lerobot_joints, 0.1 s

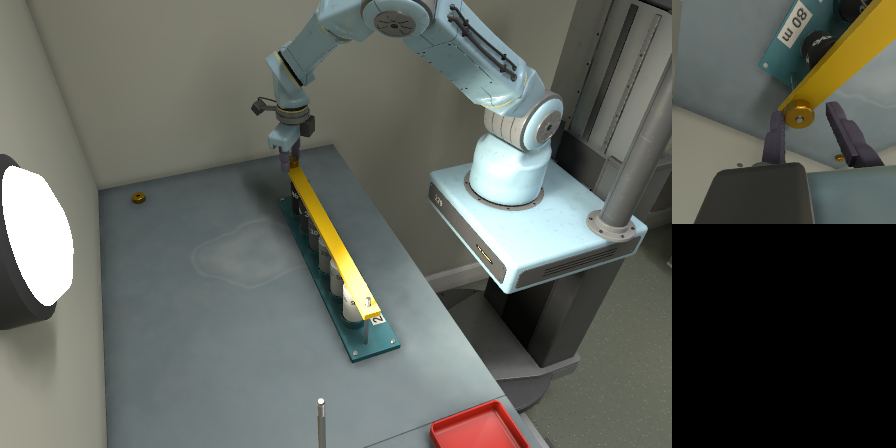R joints -13 46 -57 116 39 57 131, 464 -203 130, 1 0 -100, 66 75 0, 42. Torso joints 502. Camera 710 698 736, -27 -71 -65, -94 35 0
{"j1.pos": -13.5, "j2.pos": 46.4, "j3.pos": -57.1, "j4.pos": 116.3, "j5.pos": 39.3, "j6.pos": 56.6, "j7.pos": 130.8, "grip.pos": 59, "t1.pos": 502.1}

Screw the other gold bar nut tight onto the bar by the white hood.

{"j1.pos": -13.0, "j2.pos": 45.2, "j3.pos": -57.2, "j4.pos": 114.4, "j5.pos": 35.1, "j6.pos": 58.9, "j7.pos": 129.4, "grip.pos": 59, "t1.pos": 502.2}
